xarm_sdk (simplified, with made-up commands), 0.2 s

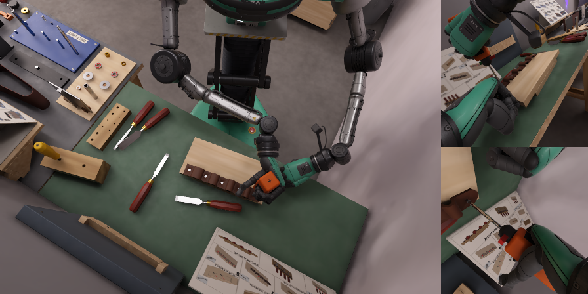R 624 43 1001, 82 -56 -16, 52 83 -20, 21, tips 17 -7 123, 17 30 96, 5 27 83, -8 24 81, -19 27 87. L 491 138 851, -3 -42 -91, -52 78 -35, 0, tips 21 -44 81, 18 -48 124, 6 -44 74, -10 -40 66, -22 -39 60. Base. Camera 718 -74 1732, -33 2 -94, -6 100 4
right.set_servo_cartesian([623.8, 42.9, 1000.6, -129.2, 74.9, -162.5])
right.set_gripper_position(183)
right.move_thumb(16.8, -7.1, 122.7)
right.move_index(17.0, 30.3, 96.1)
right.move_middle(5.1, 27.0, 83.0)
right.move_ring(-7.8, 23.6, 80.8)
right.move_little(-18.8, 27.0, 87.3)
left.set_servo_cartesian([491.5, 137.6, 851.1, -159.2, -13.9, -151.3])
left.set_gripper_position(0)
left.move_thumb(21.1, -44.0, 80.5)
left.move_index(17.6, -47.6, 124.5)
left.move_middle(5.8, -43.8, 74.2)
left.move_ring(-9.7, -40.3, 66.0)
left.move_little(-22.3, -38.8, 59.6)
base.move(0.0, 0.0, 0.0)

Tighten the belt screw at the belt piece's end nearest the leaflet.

right.set_servo_cartesian([623.4, 42.8, 994.5, -128.2, 74.7, -161.8])
right.set_gripper_position(13)
right.move_thumb(15.7, 1.0, 124.3)
right.move_index(14.6, 23.9, 88.5)
right.move_middle(5.5, 25.2, 74.2)
right.move_ring(-7.4, 20.8, 72.5)
right.move_little(-15.5, 24.4, 83.2)
left.set_servo_cartesian([492.6, 137.7, 850.3, -159.2, -14.0, -151.3])
left.move_thumb(21.1, -44.1, 80.6)
left.move_index(16.8, -47.9, 124.3)
left.move_ring(-9.5, -40.0, 66.3)
left.move_little(-22.2, -39.0, 60.0)
base.move(0.1, 0.0, 0.0)
